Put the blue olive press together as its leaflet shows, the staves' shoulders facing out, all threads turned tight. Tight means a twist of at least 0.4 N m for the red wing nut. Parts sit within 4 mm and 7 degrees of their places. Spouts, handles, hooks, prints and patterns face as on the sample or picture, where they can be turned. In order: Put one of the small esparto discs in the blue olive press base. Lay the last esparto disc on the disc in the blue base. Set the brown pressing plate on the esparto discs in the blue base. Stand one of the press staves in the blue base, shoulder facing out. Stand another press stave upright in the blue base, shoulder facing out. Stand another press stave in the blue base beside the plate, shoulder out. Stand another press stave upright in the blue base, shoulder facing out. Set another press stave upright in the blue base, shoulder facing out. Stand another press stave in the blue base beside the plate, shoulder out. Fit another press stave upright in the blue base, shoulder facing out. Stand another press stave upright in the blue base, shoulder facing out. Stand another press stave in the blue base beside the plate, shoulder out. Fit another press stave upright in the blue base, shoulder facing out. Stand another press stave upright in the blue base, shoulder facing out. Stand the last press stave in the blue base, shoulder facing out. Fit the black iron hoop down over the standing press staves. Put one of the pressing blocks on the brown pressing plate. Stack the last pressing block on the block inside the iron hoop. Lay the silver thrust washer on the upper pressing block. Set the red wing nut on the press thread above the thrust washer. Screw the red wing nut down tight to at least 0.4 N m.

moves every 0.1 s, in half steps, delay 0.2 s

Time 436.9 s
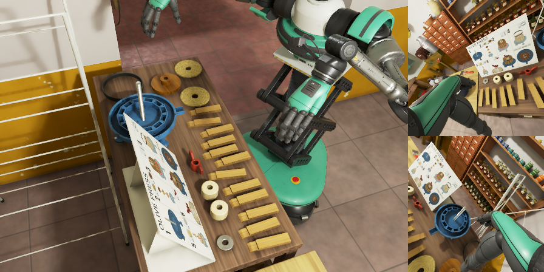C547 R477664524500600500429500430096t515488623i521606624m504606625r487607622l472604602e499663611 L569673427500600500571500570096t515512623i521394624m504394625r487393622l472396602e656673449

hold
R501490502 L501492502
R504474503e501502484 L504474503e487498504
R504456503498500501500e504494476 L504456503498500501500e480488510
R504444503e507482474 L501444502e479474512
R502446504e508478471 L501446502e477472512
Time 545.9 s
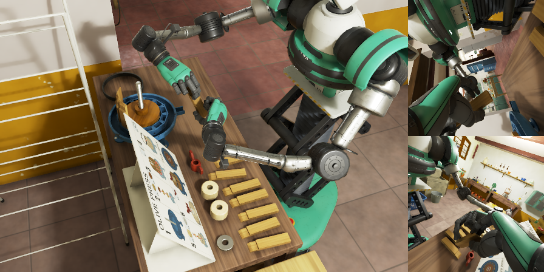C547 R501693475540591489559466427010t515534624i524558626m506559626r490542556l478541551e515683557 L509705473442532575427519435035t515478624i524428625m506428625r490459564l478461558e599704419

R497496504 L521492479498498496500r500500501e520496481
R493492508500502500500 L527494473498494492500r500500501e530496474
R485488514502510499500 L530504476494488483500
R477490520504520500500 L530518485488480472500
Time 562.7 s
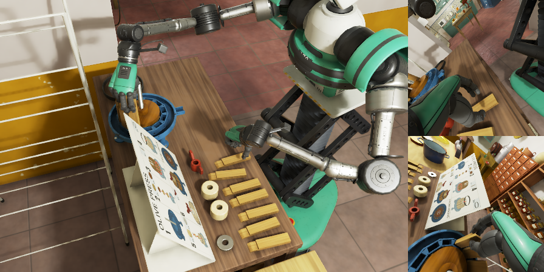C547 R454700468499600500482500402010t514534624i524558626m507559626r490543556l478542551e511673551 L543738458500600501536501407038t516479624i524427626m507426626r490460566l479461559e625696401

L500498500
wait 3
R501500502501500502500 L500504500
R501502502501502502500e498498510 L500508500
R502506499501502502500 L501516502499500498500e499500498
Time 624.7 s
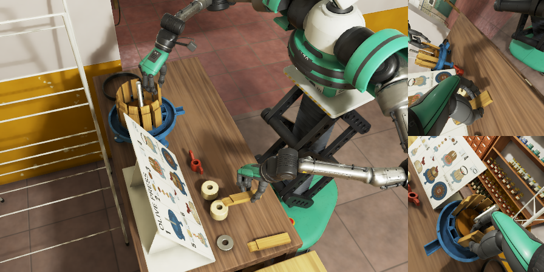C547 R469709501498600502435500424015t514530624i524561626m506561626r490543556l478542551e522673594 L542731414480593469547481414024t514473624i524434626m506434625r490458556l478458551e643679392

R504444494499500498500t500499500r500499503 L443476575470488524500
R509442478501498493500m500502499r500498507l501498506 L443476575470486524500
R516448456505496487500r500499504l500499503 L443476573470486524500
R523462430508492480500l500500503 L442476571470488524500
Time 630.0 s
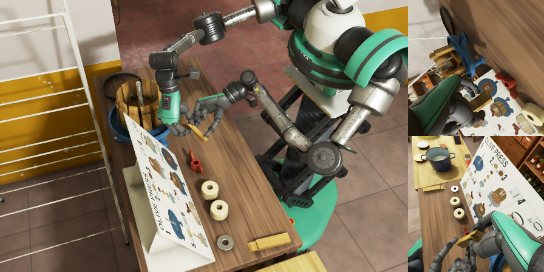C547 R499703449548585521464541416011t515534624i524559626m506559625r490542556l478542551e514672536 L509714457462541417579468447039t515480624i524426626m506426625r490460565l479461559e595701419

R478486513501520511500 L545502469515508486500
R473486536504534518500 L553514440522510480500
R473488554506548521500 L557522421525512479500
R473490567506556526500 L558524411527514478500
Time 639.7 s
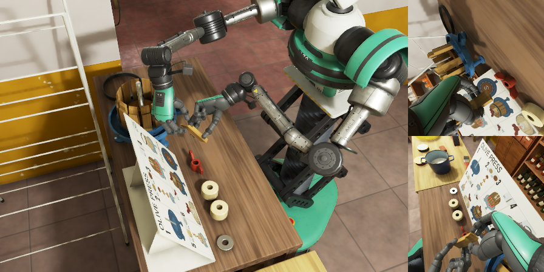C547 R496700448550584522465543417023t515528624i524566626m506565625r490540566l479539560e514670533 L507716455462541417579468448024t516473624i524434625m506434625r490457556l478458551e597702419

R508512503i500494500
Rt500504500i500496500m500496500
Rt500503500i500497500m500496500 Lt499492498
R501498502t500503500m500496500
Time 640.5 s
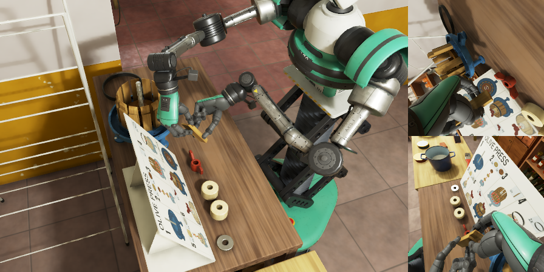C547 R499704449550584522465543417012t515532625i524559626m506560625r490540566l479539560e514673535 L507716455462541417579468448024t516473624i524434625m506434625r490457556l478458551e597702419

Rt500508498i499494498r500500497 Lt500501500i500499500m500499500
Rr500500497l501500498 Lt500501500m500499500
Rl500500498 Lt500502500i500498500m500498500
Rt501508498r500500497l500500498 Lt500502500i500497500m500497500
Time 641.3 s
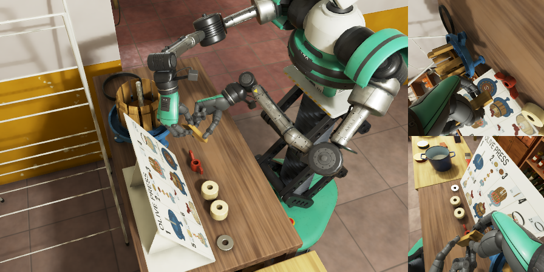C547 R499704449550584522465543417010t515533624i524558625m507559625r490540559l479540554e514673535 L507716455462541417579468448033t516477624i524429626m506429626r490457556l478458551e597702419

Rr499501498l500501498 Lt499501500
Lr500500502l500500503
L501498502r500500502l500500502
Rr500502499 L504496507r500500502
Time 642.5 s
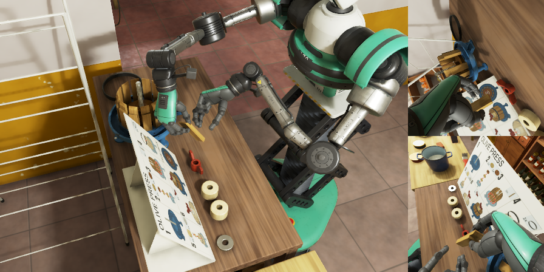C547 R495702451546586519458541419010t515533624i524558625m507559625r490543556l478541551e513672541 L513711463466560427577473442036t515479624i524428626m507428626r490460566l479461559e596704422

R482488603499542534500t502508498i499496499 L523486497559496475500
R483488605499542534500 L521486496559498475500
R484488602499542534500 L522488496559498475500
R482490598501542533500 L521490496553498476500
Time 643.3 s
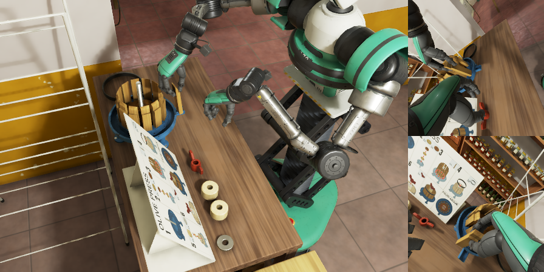C547 R485698490507600500409506458010t515533624i523558626m507559625r490543556l478541551e516672583 L523707464496600494573498432036t515479624i524428626m507428626r490460566l479461560e603710425

R466508503500506504500e497496499 L502500499504500498500
R467510492e494494492
R472508489e494500487
R480504492
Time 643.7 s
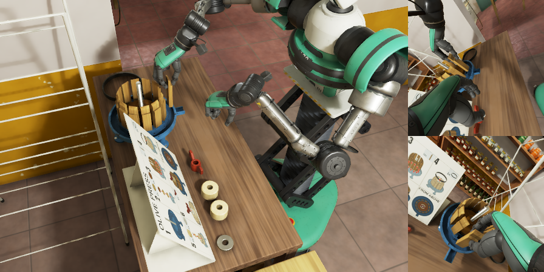C547 R479699494500600500406500466010t515533624i523559626m507559625r490543556l478541551e516671585 L524708465500600501574501432036t515479624i524428626m507428626r490460566l479461560e603711426

R489504496 L500498500
R496500500501500502500 L500498500
hold
hold
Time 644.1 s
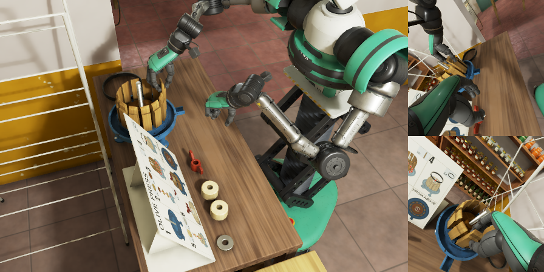C547 R475700493500600500406500466010t515533624i523559626m507559625r490543556l478541551e515672583 L524707465500600501574501432036t515479624i524428626m507428626r490460566l479461560e602711426

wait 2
R500500500499500498500
R498500501497502499500
R496502502497502499500
R497504504495502498500
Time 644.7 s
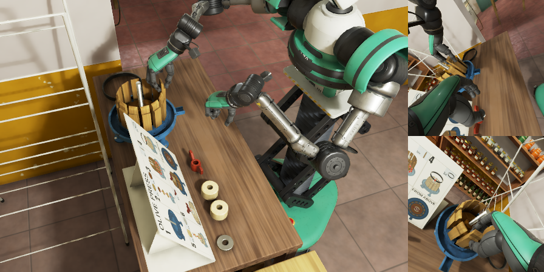C547 R475700493500600500406500466010t515533624i523559626m507559625r490543556l478541551e516672584 L524707465500600501574501432036t515479624i524428626m507428626r490460566l479461560e603711426

R497508504
R499510503497502499500
R500510500
R500510500
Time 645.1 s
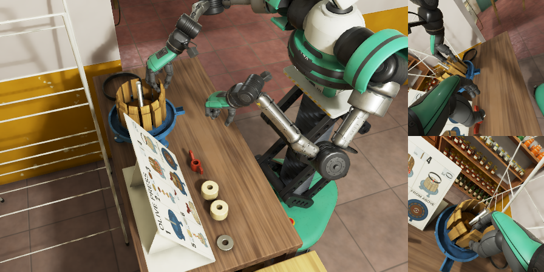C547 R474702494501600497405500468010t515533624i523559626m507559625r490543556l478541551e516673585 L524707465500600501574501432036t515479624i524428626m507428626r490460566l479461560e603711426

R500510500
R500510500
R500508500
hold
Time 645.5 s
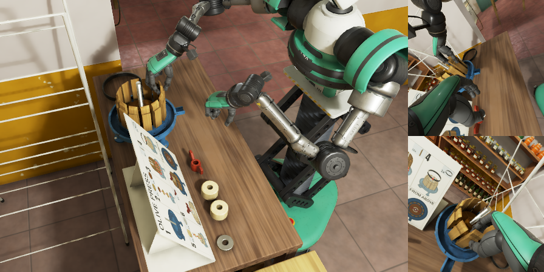C547 R474704494501600497405500468010t515533624i523559626m507559625r490543556l478541551e517673585 L524707464500600501574501432036t515479624i524428626m507428626r490460566l479461560e603711426

hold
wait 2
R502502499
R502508499
R502514499
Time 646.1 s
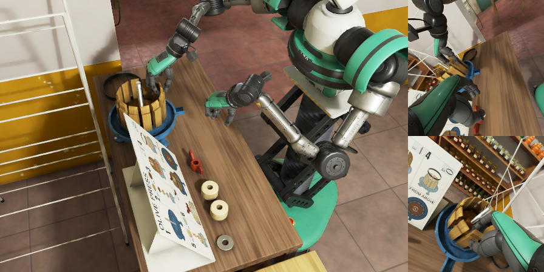C547 R474705494501600497405500468010t515533624i523559626m507559625r490543556l478541551e517674585 L524707465500600501574501432036t515479624i524428626m507428626r490460566l479461560e603711426

R501518502
R501516502
R500510500t501506498i500496499
R500504500499500503500t500502500i500499500m500499500
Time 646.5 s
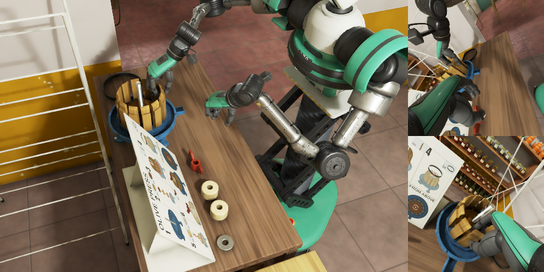C547 R474708494501600497405500468010t515533624i523559626m507559625r490543556l478541551e517675586 L524707465500600501574501432036t515479624i524428626m507428626r490460566l479461560e603711426

Rt500499500i500501500m500501500
Rt500499500i499501500m500501500
Rt500498500i500502500m500502500
Rt500498500i500503500m500503500
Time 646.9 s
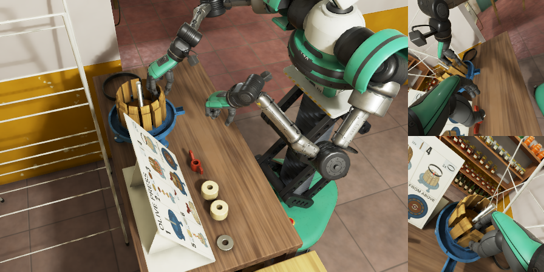C547 R474709494499600497405498468013t515532625i523560626m507560625r490543556l478541551e517675586 L524707465500600501574501432036t515479624i524428626m507428626r490460566l479461560e603711426

Rt500495500i500506500m500505500r500499502l500499501
Rt500497500l501498503
Rr500498508l501498505
Rl500500504
Rr500499506l500500503
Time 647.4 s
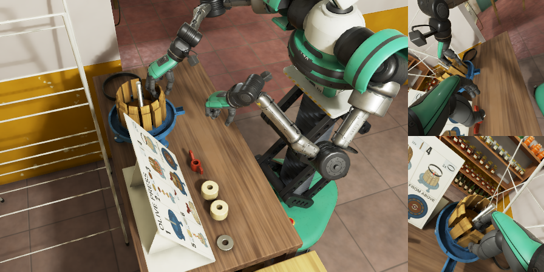C547 R474708494499600497405498468022t515528625i523565626m507565625r490542557l479540553e517675586 L524707465500600501574501432036t515479624i524428626m507428626r490460566l479461560e603711426

Rr500500507l500500502
R500504500r500500507
R500498500i500500499r500500507l500500502
R500488500
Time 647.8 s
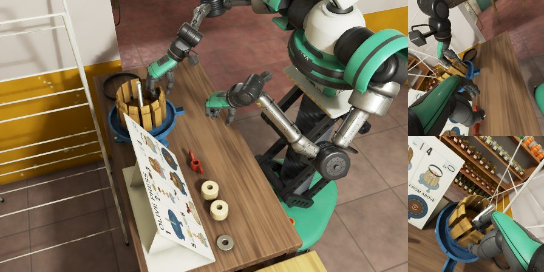C547 R474708494499600497405498468023t515528625i523566626m507565625r490540566l478540557e517675586 L524707465500600501574501432036t515479624i524428626m507428626r490460566l479461560e603711426

R500470500r500500503
R502452499r500500497l501500501
R502434499r500500495
R500422500
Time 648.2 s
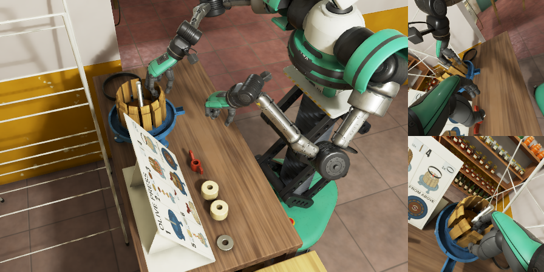C547 R474704494500600497405499468023t515528625i523566625m507565625r490540572l478540559e517673585 L524707465500600501574501432036t515479624i524428626m507428626r490460566l479461560e603711426

R500422500
R500428500r500500499e488470486
R500448500
R500466500
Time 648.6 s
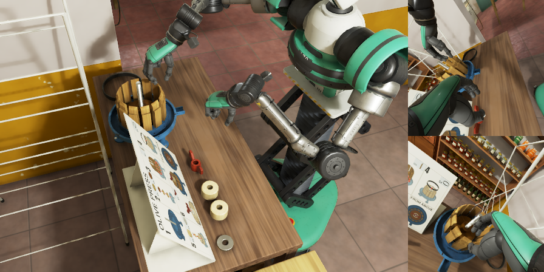C547 R474689493500600497405499468023t515528625i523566625m507565625r490540567l479540559e514668582 L524707465500600501574501432036t515479624i524428626m507428626r490460566l479461560e603711426

R500486500
hold
hold
hold
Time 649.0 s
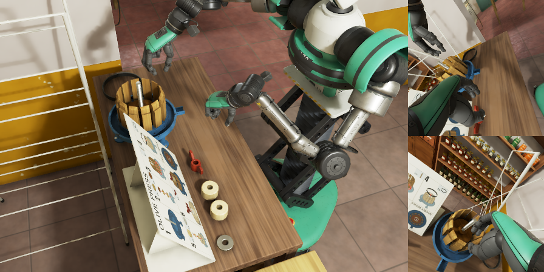C547 R474683493500600497405499468023t515528625i523566625m507565625r490540566l479540559e514666581 L524707465500600501574501432036t515479624i524428626m507428626r490460566l479461560e603710426

R501498502 B500497498
B500487491
B500473481
R495502509499500498500 B500460473
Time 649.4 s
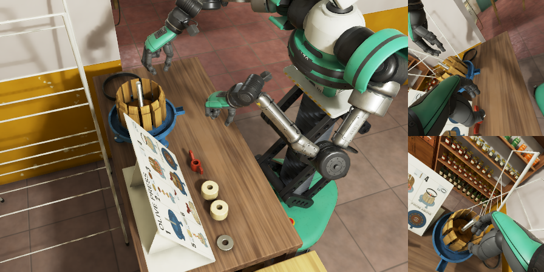C547 R474683494500600497405499468023t515528625i523566625m507565625r490540566l479540559e513666584 L524707465500600501573501432036t515479624i524428626m507428626r490460566l479461560e601710428

B500453468
B500452467
B500457470
B500468478
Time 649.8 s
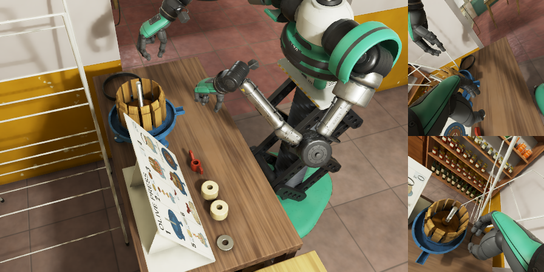C547 R465683521501600497403500476023t515528625i523566625m507565625r490540566l479540559e511666608 L512707488500600501568501426036t515479624i524428626m507428626r490460566l479461560e585710445

B500482487
hold
hold
hold
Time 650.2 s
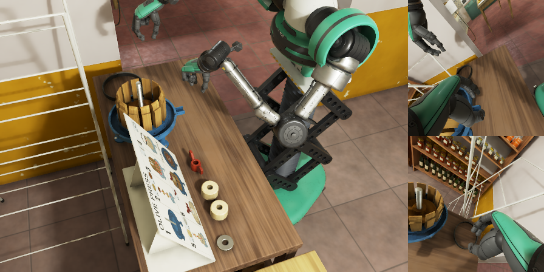C547 R460683541500600496402500482023t515528625i523566625m507565625r490540566l479540559e512666621 L505707505500600500563500423036t515479624i524428626m507428626r490460566l479461560e578710455

hold
hold
hold
hold
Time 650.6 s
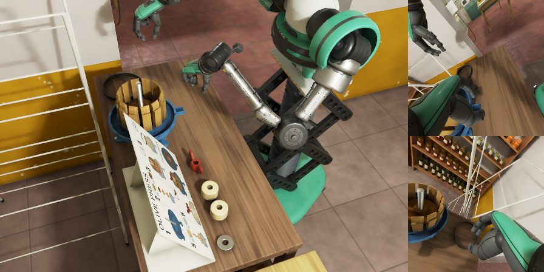C547 R460683539500600497402500482023t515528625i523566625m507565625r490540566l479540559e512666621 L506707503500600501563501423036t515479624i524428626m507428626r490460566l479461560e578710454

hold
hold
hold
R499500503t500501500i500501500m500499500 L499500503t500499500i500501500m500501500
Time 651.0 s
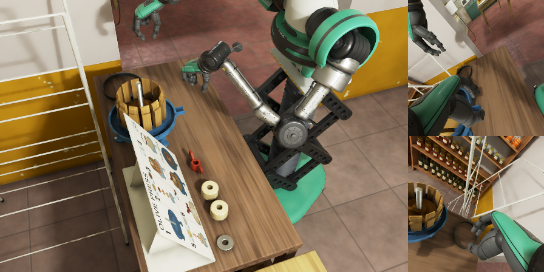C547 R460683539500600497402500482023t515528625i523566625m507565625r490540566l479540559e512666621 L506707504500600501563501423036t515479624i524428626m507428626r490460566l479461560e578710455

R493506504500502500500t500503499 L492504506500498500500t500495500i500506500m500506500
R485516505498506501500t501507499i500498500m500497499r500500498l500500499 L483508511501496502500
R470534511496512500500t500501500i500501500m500499500r500500499l500499500 L466518521502492504500t500495500i500506500m500506500
R454550516496516500500t500504499i500499500m500498499 L449526532504490504500t500496500e485494510
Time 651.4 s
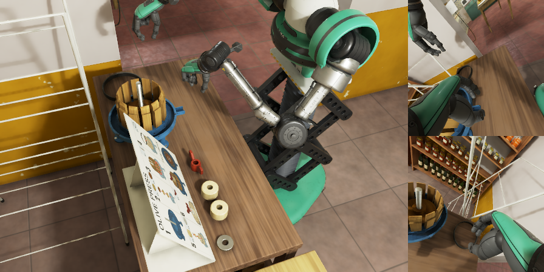C547 R459684540500600497402499483021t515529624i523567625m507564625r490540566l479540559e512667621 L505708505500600501564501423030t515476624i524431626m507431626r490460566l479461560e578710455

R444564521494520501500t500497500i500499500m500501500r500500501l500500501 L433534540505486506500t500497499i500503499m500502499r500500499e478486504
R436572523494524501500 L424538544504484507500t501493498i499505498m500504498r500500497l500500498e471480501
R432576525494526501500 L421540548504482507500t500499500i500501500m500501500r500499500l500501500e466476503
R433574522492524502500 L419540549506482508500t500497500i500501500m500502500r500499500l500500499e461470502
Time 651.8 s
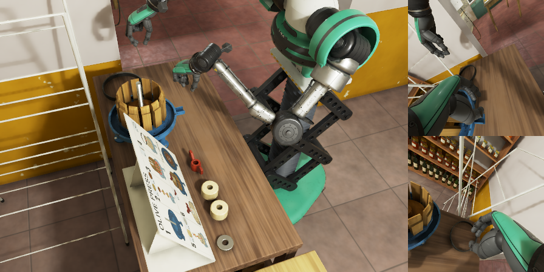C547 R450695543499600493400499495018t515532624i523565625m507563625r490540566l479539560e513671621 L493714511497600503570505429020t515471624i524436625m506436625r490460566l479461559e573708457

R434574524493524504500 L421540548507482510500t500495499i500502500m500502499r500500497l500500498e461472512
R434576524495524503500 L421542548506482508500t500501500i500498500m500498500r500500501l500500501e466484535
R432574525494526501500 L422540550506482508500t500503501
R431574523492526502500 L420542551506482508500r500500502
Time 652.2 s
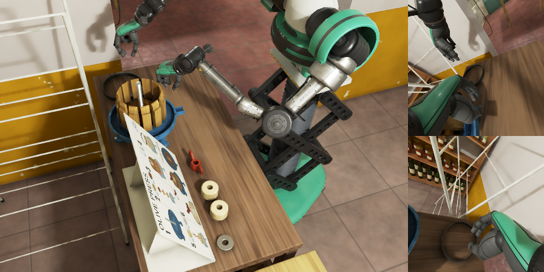C547 R435711548497599489401499512020t515529624i523565625m507564625r490540566l479539560e513676618 L476722522492599506578510438013t515466623i523439625m506439624r490459563l479461557e565702461

R431574523493526504500 L420540551504482509500r500500501e464480558
R434574524493524504500 L422540550504482509500e456462546
R439566521495522503500 L430536544504484509500e455452540
R448556517495520503500 L438530537504486509500e461452544
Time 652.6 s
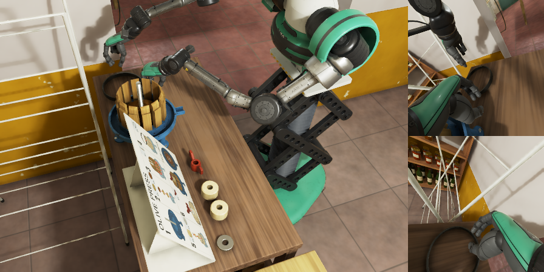C547 R421727553494599485405499530020t515529624i523565625m507564625r490540566l479539560e511681610 L460731532487599508585515449020t515471624i524436625m507435625r490460566l478461560e556698473

R463538511496514502500 L455520527504490507500e474464537
R479524506496508502500 L472512516502494504500e485478528
R490508503 L487504506501496502500e493490512
hold
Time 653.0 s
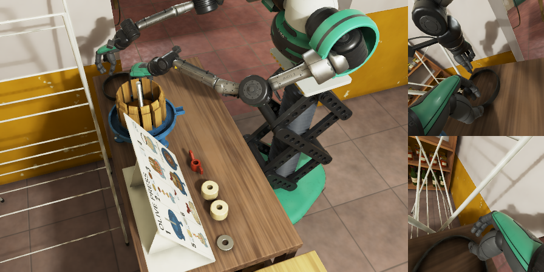C547 R412737557492598482409500541020t515529624i523565625m507564625r490540566l479539560e510682602 L448737539482598509588520457020t515471624i524436625m507435625r490460566l478461560e550690481

R500498500500502500500
hold
hold
L500500500
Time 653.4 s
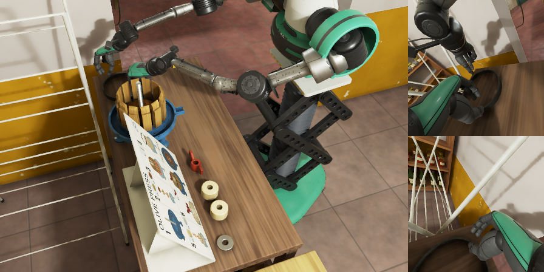C547 R411738557491598482410500543020t515529624i523565625m507564625r490540566l479539560e510683601 L447737540481598509588521458020t515471624i524436625m507435625r490460566l478461560e550689481

hold
hold
R499504498 L500502500
R499510498 L500508500e499494498
R499520498501500502500 L503514501e498494496
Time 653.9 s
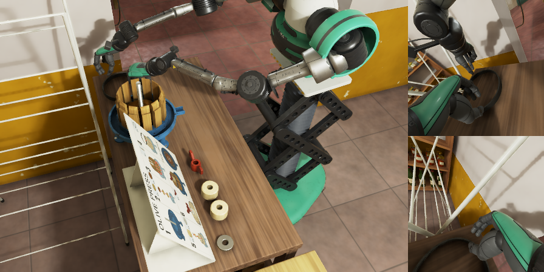C547 R411738557491598482410500543020t515529624i523565625m507564625r490540566l479539560e510683601 L447737540481598509588521458020t515471624i524436625m507435625r490460566l478461560e550689481

R500528500 L502518499e499496498
R501532502 L502526499e501500502
R500528500 L500528500503502501500e500500504
R500520500 L501524502e500498504
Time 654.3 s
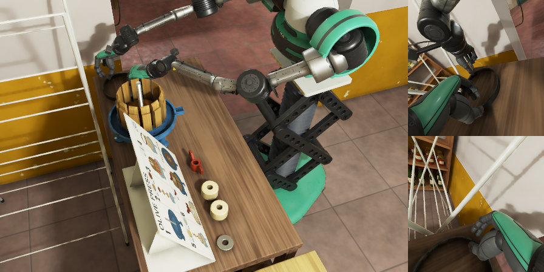C547 R410744557491598482410499543020t515529624i523565625m507564625r490540566l479539560e510684599 L447741539481598509588521458020t515471624i524436625m507435625r490460566l478461560e549689481

R500512500t500501500i500498500m500498500 L501518502500500500500e497496504
Rt500504500i500496500m500496500 L501510502e496496502
L500508500e498496501
Ri500496500m500496500 Le498496501
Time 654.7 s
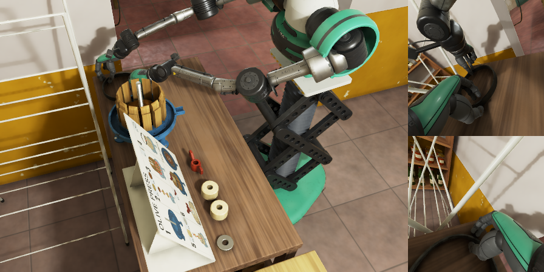C547 R410747557491598482410499543017t515531624i523563625m507562625r490540566l479539560e510685598 L447746540481598509588521458020t515471624i524436625m507435625r490460566l478461560e549688482

Rt500503500i500496500m500496500
Ri500496500m500496500 Lt499500500
Rt499503500i500496500m500496500 Lt499497500i500501500m500502500
Rt499503500i500496500m500496500 Lt499495500i500504500m500504500
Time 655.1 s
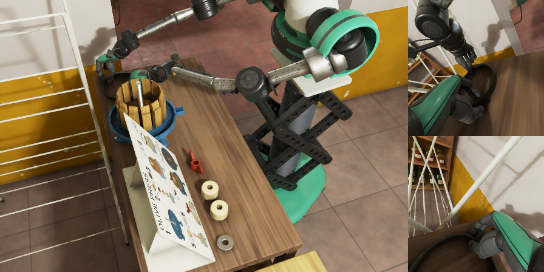C547 R410747557491598482410499543008t516535624i523558625m507557625r490540566l479539560e510685598 L447746540481598509588521458020t516470624i524436625m507435625r490460566l478461560e549688482

Rt500503500i500496500m500496500
Rt500503500i500495500m500495500 Lt500496500i500504500m500504500
Rt500504500m499500500 Lt500496500i500504500m500504500
Rt501504499i500499499m499498499r500500499l500500499 Lt500496500i500504500m500504500
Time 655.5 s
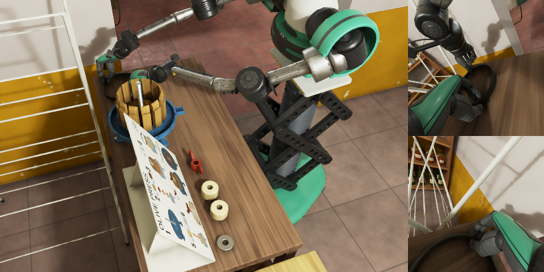C547 R410747557491598482410499543002t515537624i524554626m507553626r490540566l479539560e510685598 L447746540481598509588521458011t515465624i524439625m507440625r490460566l479461560e549688482

R502500499t501510496i499497498m499496497r500500497l500500497 Lt500496500i500504500m500504500
Rt502514494i498495497m500493496 Lt500501500i500504500m500504500
Rt501512495i498494497r500500497l501500497 Lt500501500i500504500m500504500
Ri499493498r500500497l501501498 Li500505500m500505500
